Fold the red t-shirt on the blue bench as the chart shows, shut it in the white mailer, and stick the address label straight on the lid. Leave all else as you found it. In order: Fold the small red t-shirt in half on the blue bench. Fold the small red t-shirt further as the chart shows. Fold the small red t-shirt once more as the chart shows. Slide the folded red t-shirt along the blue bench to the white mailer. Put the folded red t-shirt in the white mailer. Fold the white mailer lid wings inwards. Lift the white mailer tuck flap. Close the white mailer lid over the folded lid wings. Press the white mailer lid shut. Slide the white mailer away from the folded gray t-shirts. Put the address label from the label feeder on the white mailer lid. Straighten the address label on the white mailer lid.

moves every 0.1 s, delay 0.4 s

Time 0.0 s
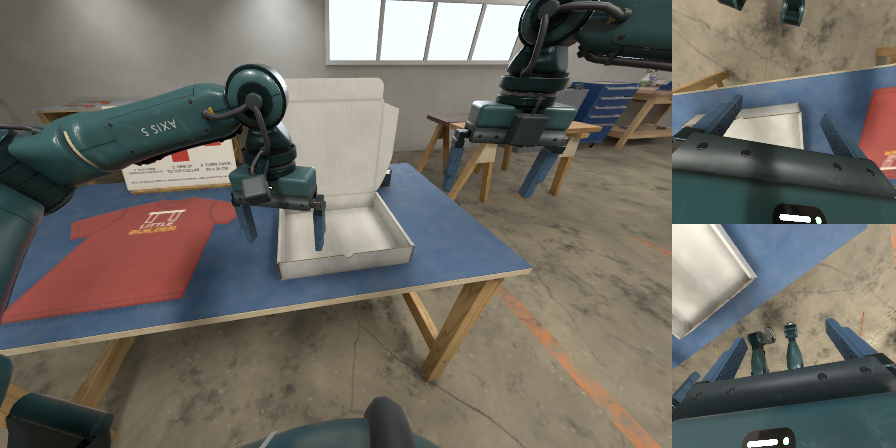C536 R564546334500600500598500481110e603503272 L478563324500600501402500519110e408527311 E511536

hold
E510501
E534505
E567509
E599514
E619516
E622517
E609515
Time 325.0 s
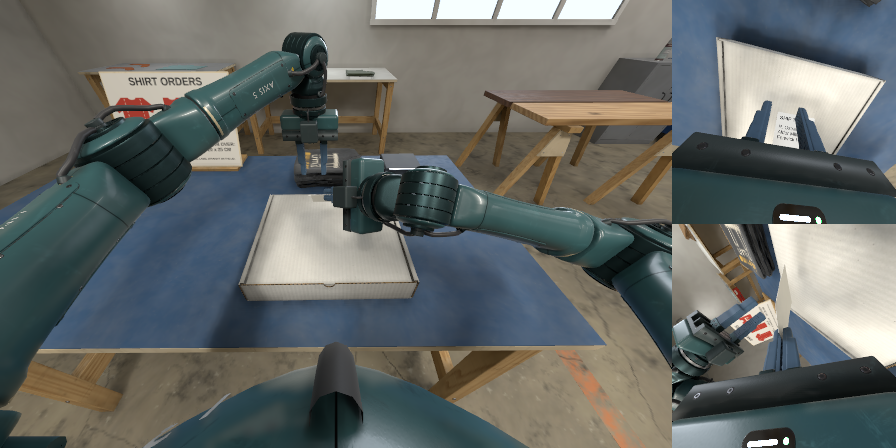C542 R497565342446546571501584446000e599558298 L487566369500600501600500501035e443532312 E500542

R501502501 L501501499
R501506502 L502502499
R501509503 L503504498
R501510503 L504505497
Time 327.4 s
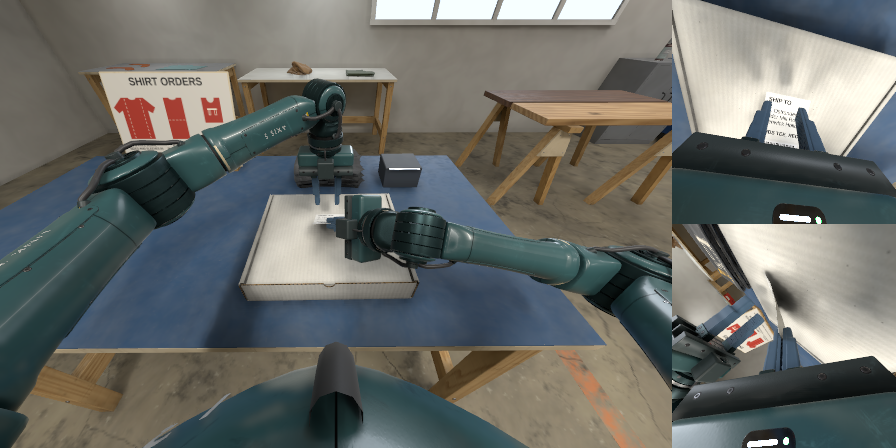C542 R498581340446551567500580440000e601567293 L495581360500600500600500501035e439542313 E500542

L500503498
L500501499
hold
hold
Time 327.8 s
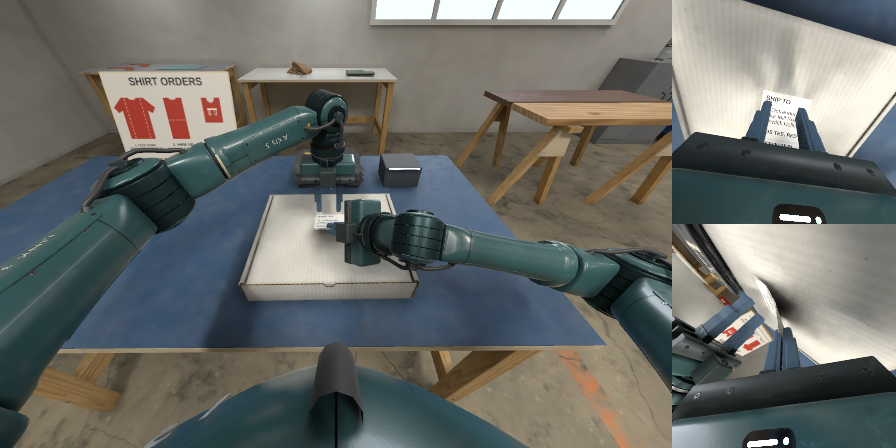C542 R498584339446554565500577436000e601567293 L496585358500600500600500501035e438544313 E500542

L500501500
L500503500
L500505500
L500506500
L501506500
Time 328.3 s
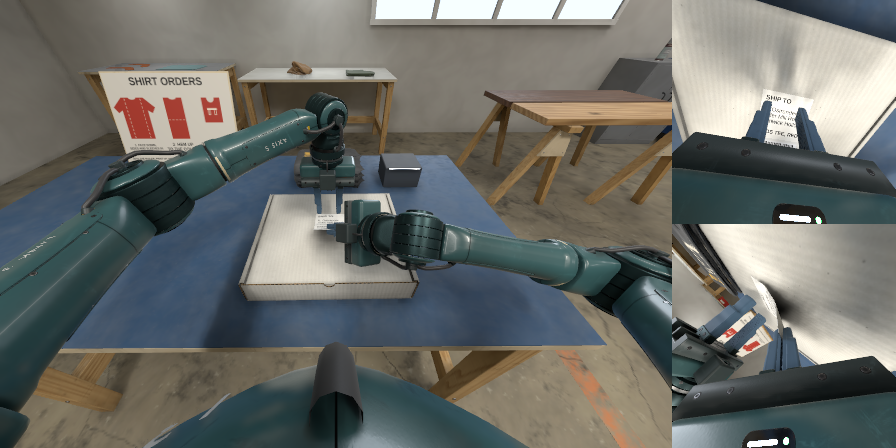C542 R498584339446554565500577436000e601567293 L496586358500600500600500501035e438545312 E500542

L501506500
L500506499
L500506499
L500506500
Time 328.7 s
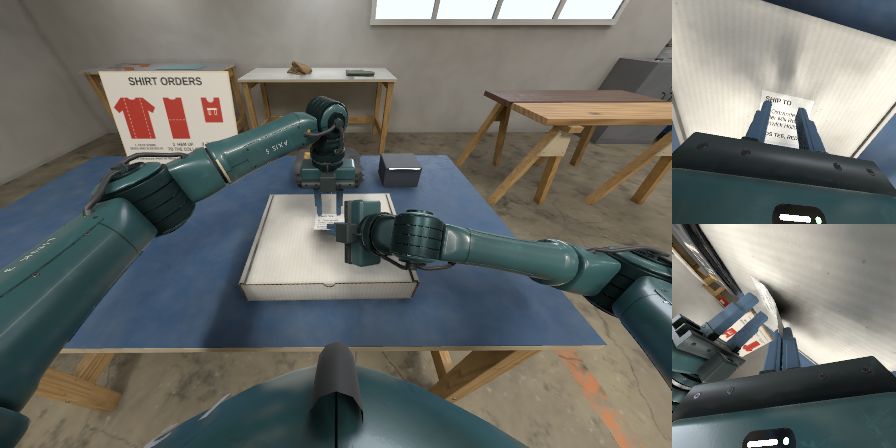C542 R498584339446554565500577436000e601567293 L496587358500600500600500501035e438545312 E500542

L500506500
L500505500
L500500500
hold
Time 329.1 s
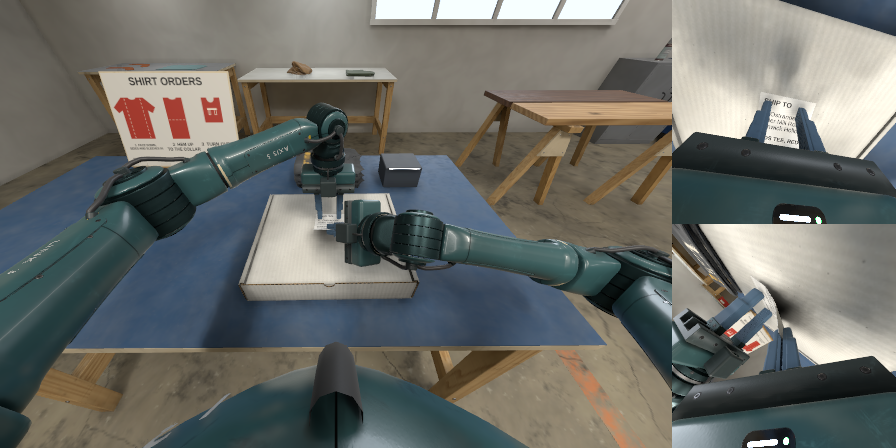C542 R498584339446554565500577436000e601567293 L496590357500600500600500501035e438547312 E500542

hold
hold
hold
hold
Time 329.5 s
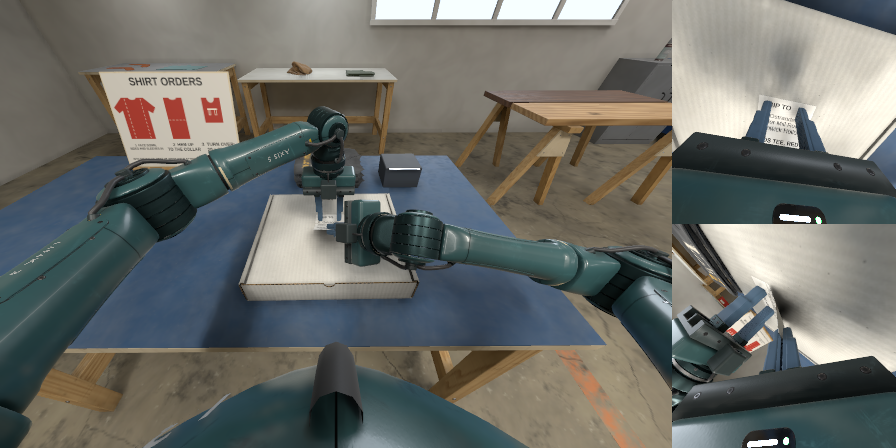C542 R498585339446554565500577436000e601567293 L496591357499600500600501501035e438547312 E500542

hold
L500501500
L500503500
L500504500
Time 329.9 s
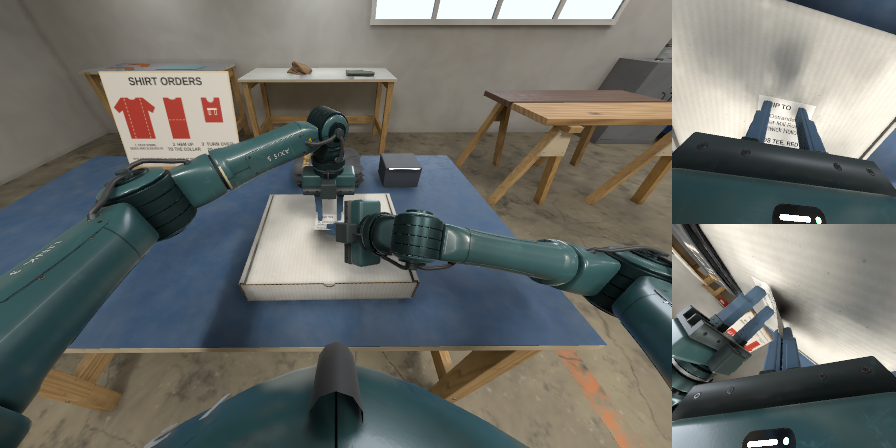C542 R498584339446554565500577436000e601567293 L496591357500600500600500501035e438547312 E500542

hold
hold
hold
hold
R500500500500500500510
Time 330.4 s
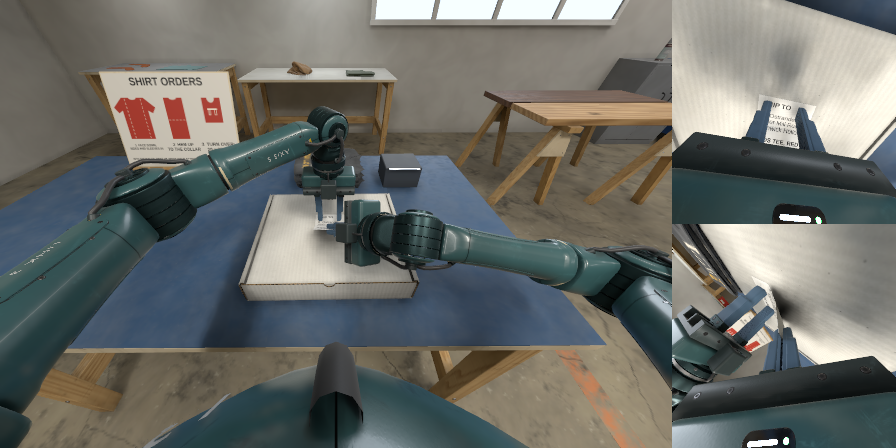C542 R498585339446554565500577436000e601567293 L496591357500600500600500501035e438547312 E500542

R500500500500500500507
R500500500500500500507
hold
hold
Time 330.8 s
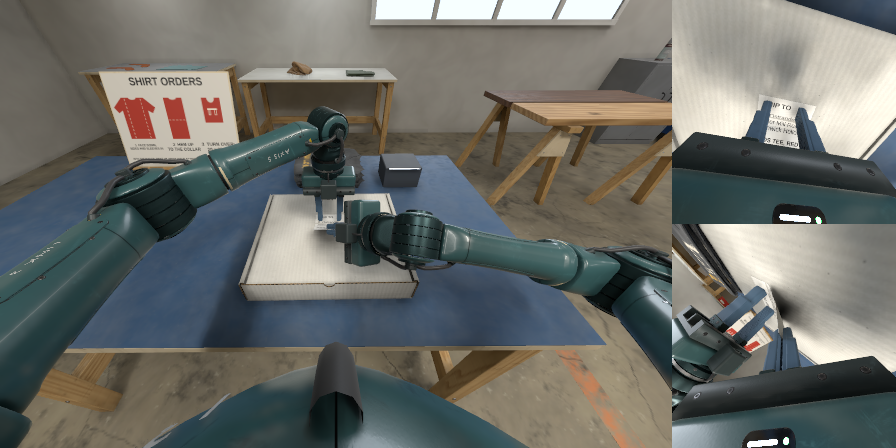C542 R498585339446554565500577436000e601567293 L496591357500600500600500501035e438547312 E500542

hold
R502499498
R506495491
R511491484499500500505
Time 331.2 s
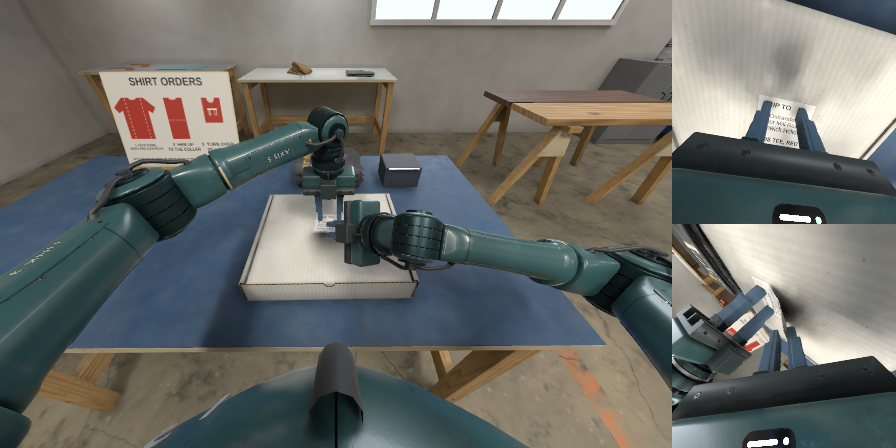C542 R498585339446554565501577436010e601567293 L496591358500600500600500501035e438547312 E500542

R515488483498500500500
R518486486496500500504
R520484489495500500500 L500504500
R521483491494500500503
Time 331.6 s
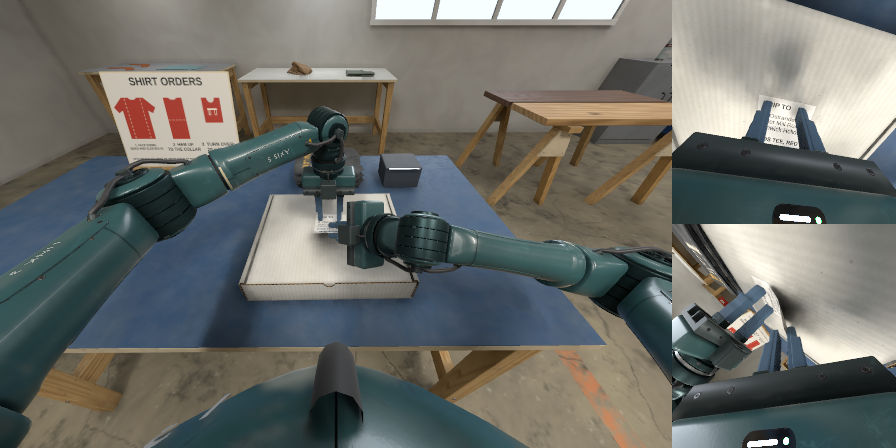C542 R500583336446554565501577436010e602567293 L496591357500600500600500501035e438547312 E500542

R522484492494500500500
R522484493494500500504
R523485494494500500500
R523487494494500499505
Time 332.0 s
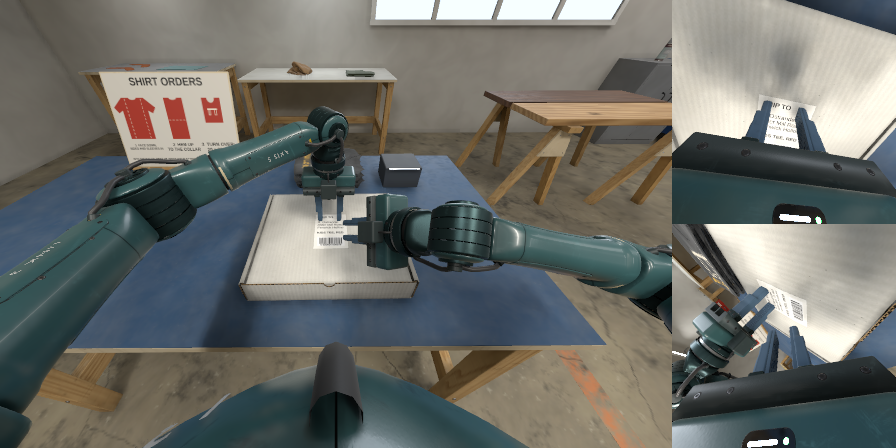C542 R508577330446558562500573432020e609562289 L496591358500600500600500501035e438547312 E500542

R523489494494500499500
R524490494494500500505
R525489494494500500500
R524490494494500500505
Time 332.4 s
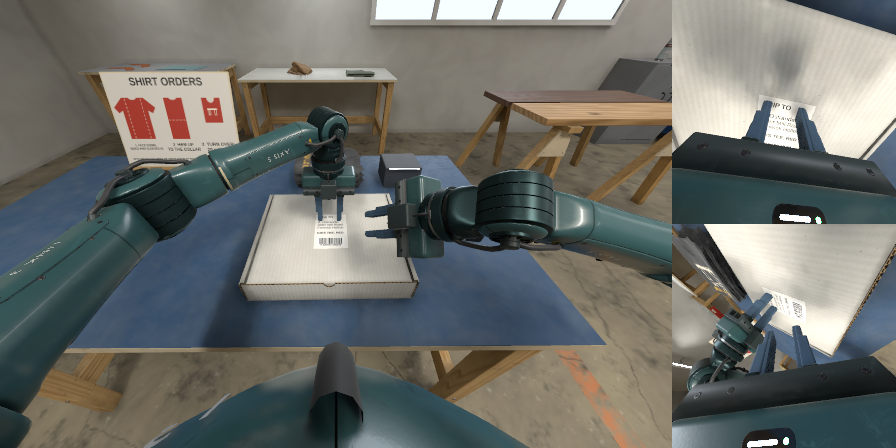C542 R518570327446563556500567426028e618554282 L496591358500600500600500501035e438547312 E500542

R525491494494500500500
R526491494494500500505
R526491494494500500500
R526492494494500500504
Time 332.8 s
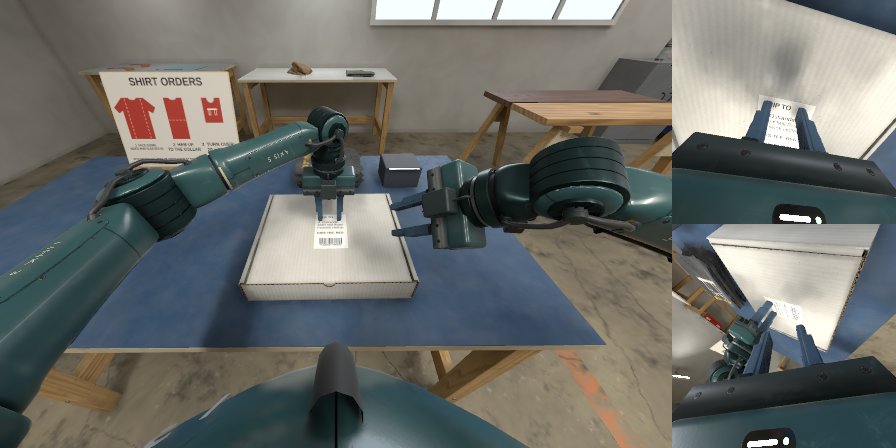C542 R528565324447568551500560420038e625549273 L496591358500600500600500501035e438547312 E500542

R527492494494500500500
R527493495494500500504
R525495496494499500500
R522496496495499499500
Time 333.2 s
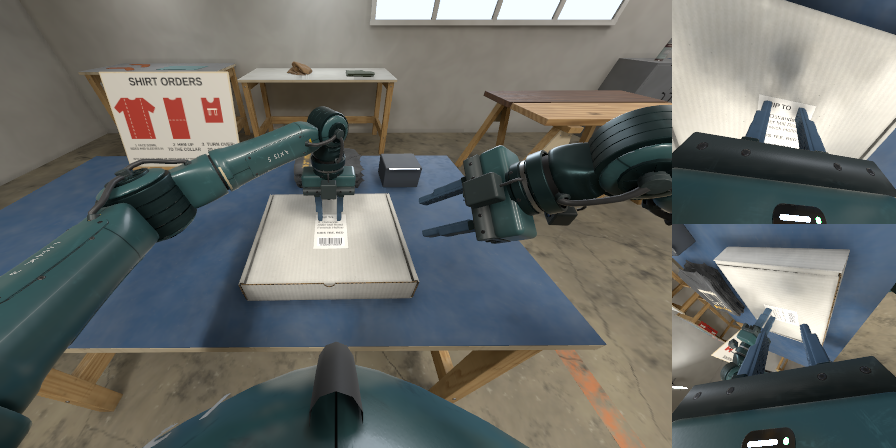C542 R539561321447572545500553415048e630545262 L496591358500600500600500501035e438547312 E500542

R518497497496500499500
R513498498497500500500
R507500500
R503500501499500500503
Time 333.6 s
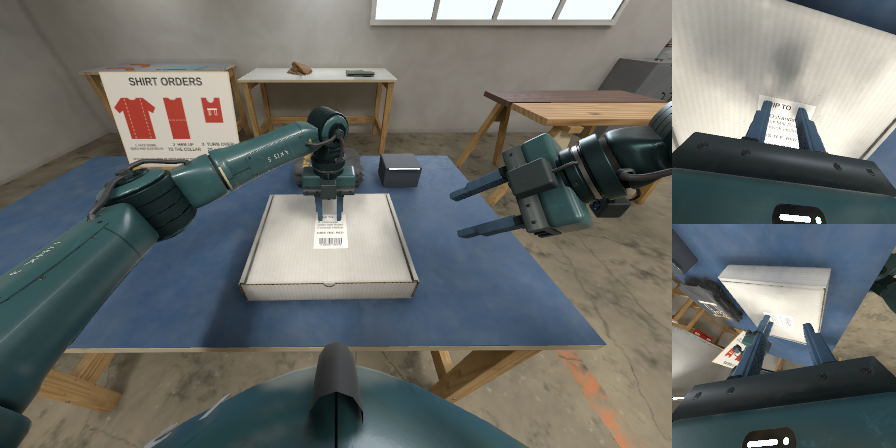C542 R550558318446575538501545411052e633542252 L496591358500600500600500501035e438547312 E500542

R500500500
hold
hold
hold
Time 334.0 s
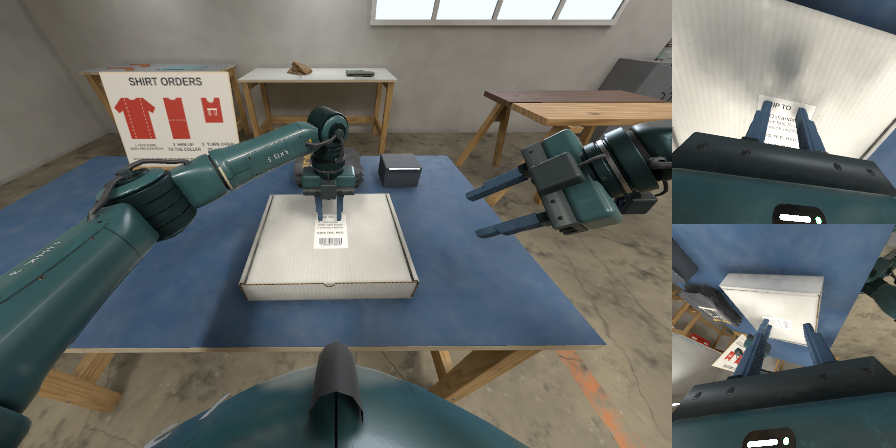C542 R555557317446577535501542409053e634541248 L496591358500600500600500501035e438547312 E500542

hold
hold
R500501501
R500501502
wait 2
L500500500
L500499498
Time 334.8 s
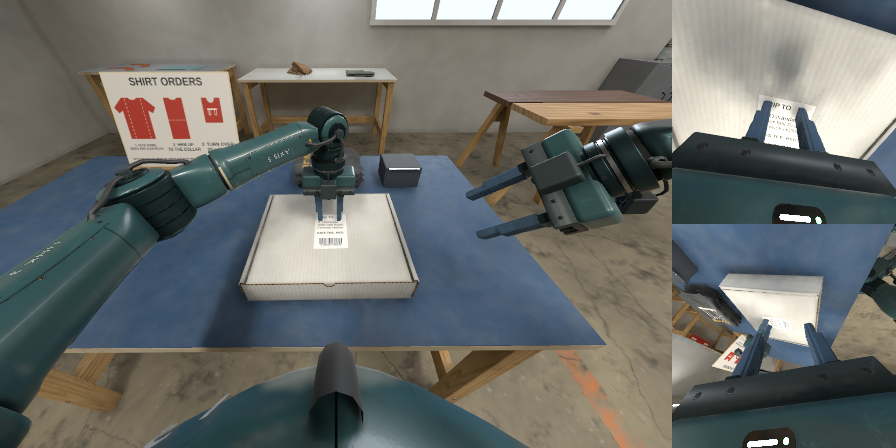C542 R555557317446577535501542409055e634541248 L496591358500600500600500501035e438547312 E500542

L500498495
L500497488
L500497482
L500500481
L500503483
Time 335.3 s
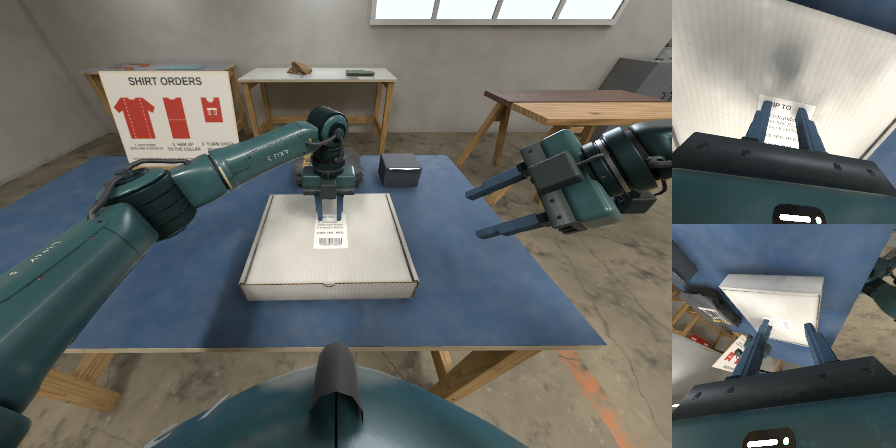C542 R555557317446577535501542409055e634541248 L496591357500600500600500501035e438547312 E500542

L500505488
L500505495
L500504499
hold
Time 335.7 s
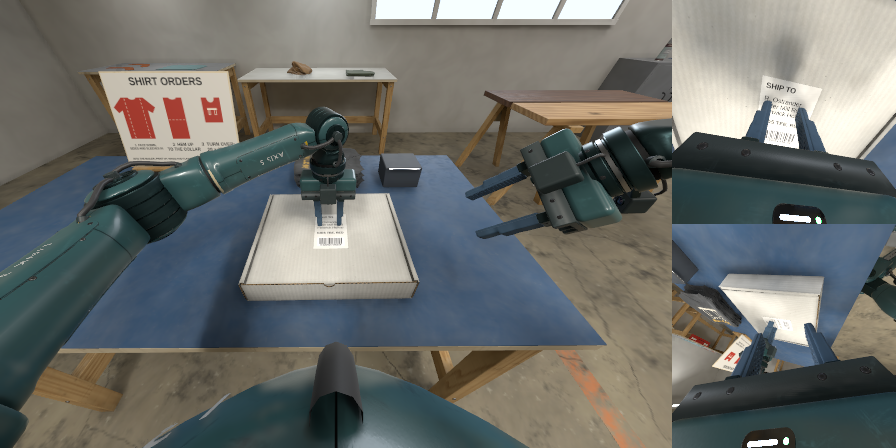C542 R555557317446577535501542409055e634541248 L496590351500600500600500501035e434548312 E500542

hold
hold
hold
hold
hold
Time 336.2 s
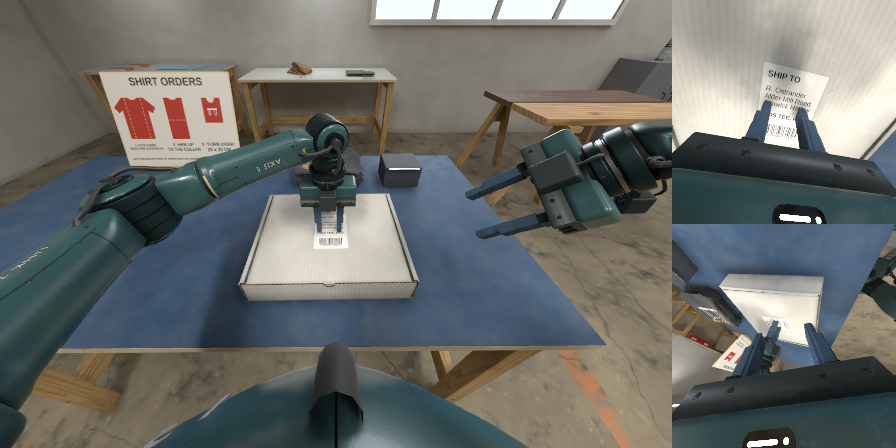C542 R555557317446577535501542409055e634541248 L496591348500600501600500501035e432549312 E500542

hold
L500504499
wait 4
L500499498
L500497494
L500496488
L501497482
L501500481
L500503483e493498499
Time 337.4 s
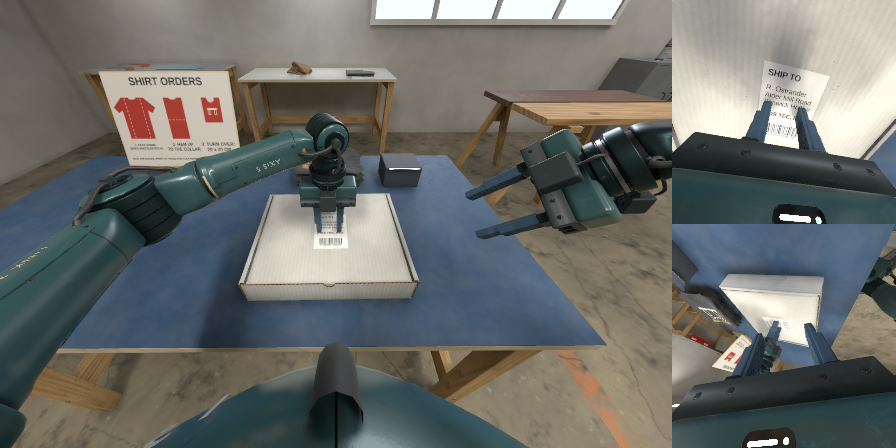C542 R555557317446577535501542409055e634541248 L496591347499600500600501501035e432549311 E500542

L500505489e493495499
L500505495e497495500
hold
R500501500
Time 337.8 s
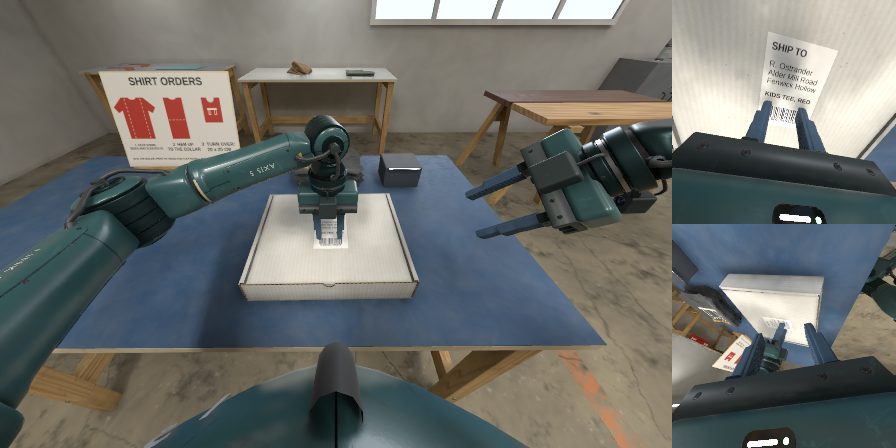C542 R555557317446577535501542409055e634541248 L496591340500600500600500501035e430550311 E500542

hold
hold
hold
hold
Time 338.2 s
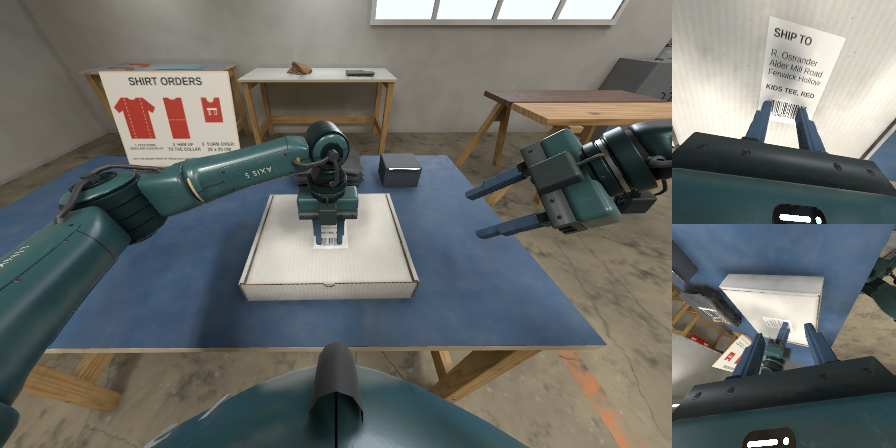C542 R555557317446577535501542409055e634541248 L496592338500600500600500501035e428548311 E500542

L500503500
L500504500
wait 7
R500500500500500500504 L500496500
R500500500500500500511 L500487500499500500505
L500477500
R500500500500500500509 L499472500501501499513e497483500
L494471499502504497500e490481499
R500500500500500500507 L488471497504506496510
L480473494505507495500
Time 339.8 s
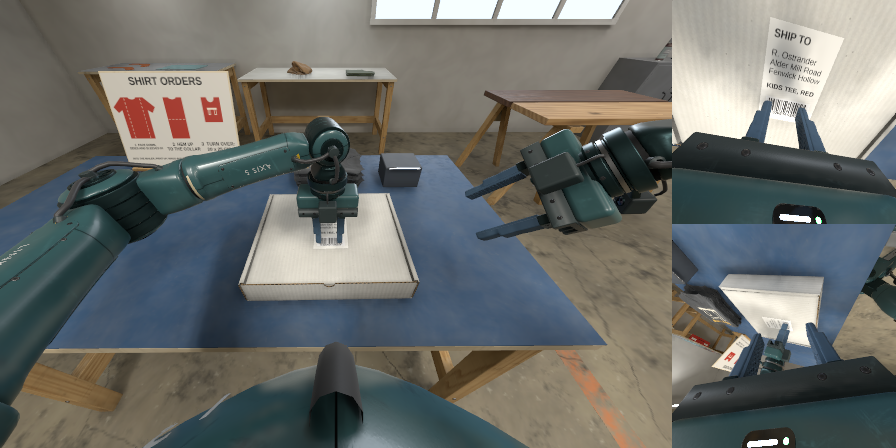C542 R555557317446577535501542409064e634541248 L496589338499600500600501501036e428547311 E500542

R500499500500500500506 L472473491505508495510
R499500500 L466476489505508495500
R500500500500500500507 L464479488505508495510
R500501500 L463482488504508495500
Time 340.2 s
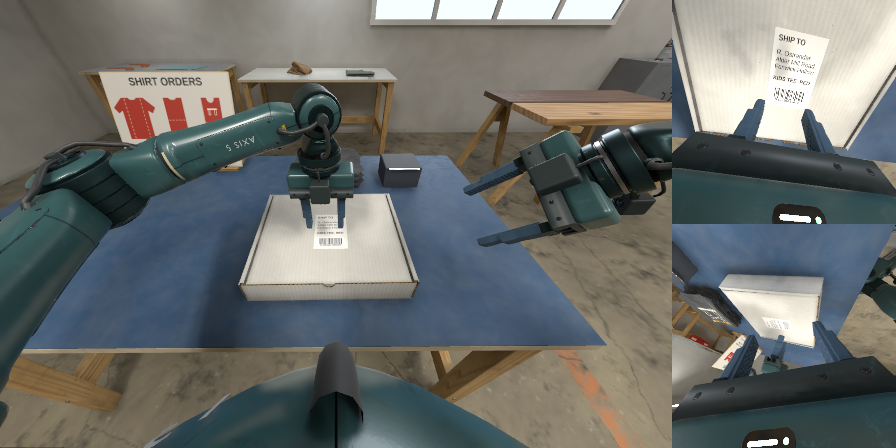C542 R555557317446577535501542409080e634541248 L494577337503600503600497496057e424540310 E500542

R500500500500501500504 L463485488504508495509
L465488488505508496500
R500500500500500499504 L467491488506507496508
L467492487505507496500
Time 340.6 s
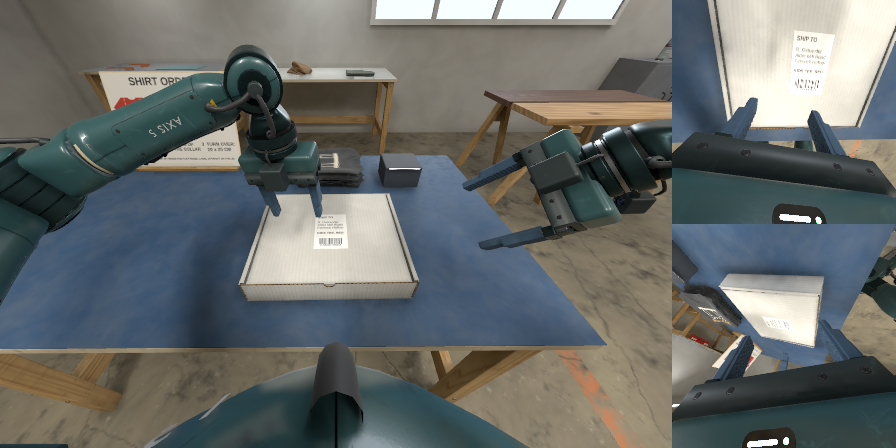C542 R555557317446577535501542409093e634541248 L480566332512599510598490483076e407538304 E500542

R500500500500500500504 L466492487505507497508
L466493486506507497500
R500500500500500500503 L466494486506506496506
L467496487505506496500
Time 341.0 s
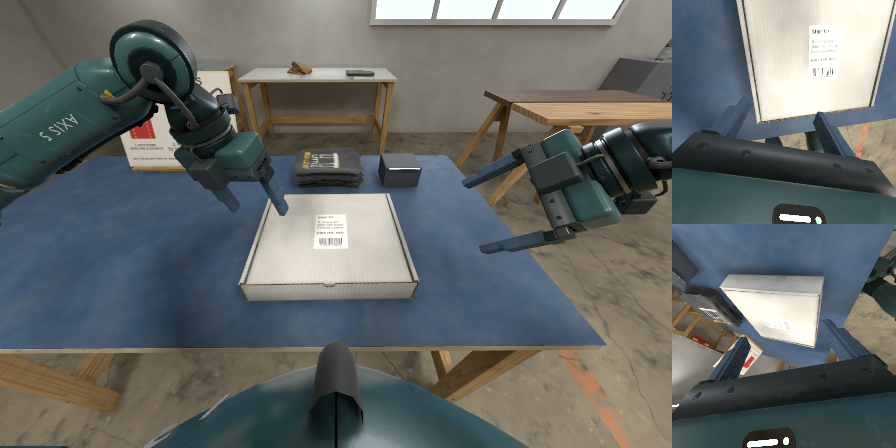C542 R555557317447577535500542409101e634541248 L465561327520597517595485471093e391539292 E500542

L471497488504506497503
L477498490503505498500
L482499492502503499500
L490500496501501499500
